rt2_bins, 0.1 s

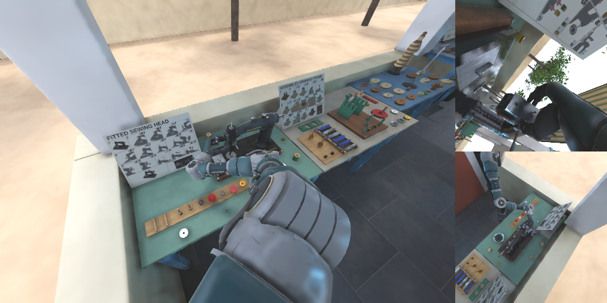R 420 -540 179, -50 -87 -1, 87 -50 0, 41, tips 15 19 124, 24 75 126, 7 75 126, -10 43 56, -22 42 51. Base. Head -57 50. Camera 95 -70 797, 35 -53 -77, -84 -55 0

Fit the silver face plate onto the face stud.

0 132 135 128 128 128 128 116 128 123 128 128 134 128 128 134 128 128 126 131 128 128 128 128 128 128 128 128
